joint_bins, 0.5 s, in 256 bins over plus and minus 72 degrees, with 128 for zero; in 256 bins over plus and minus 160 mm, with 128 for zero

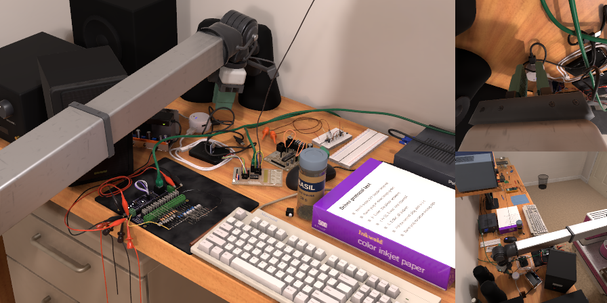R joints 86 94 350 341 9 -99 -137, 58 -1207 815, 14 11 -98, -79 61 -5, 19. Camera -924 -2 1661, 53 -66 -53, -78 -63 1

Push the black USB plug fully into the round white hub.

128 130 128 128 131 126 210 59
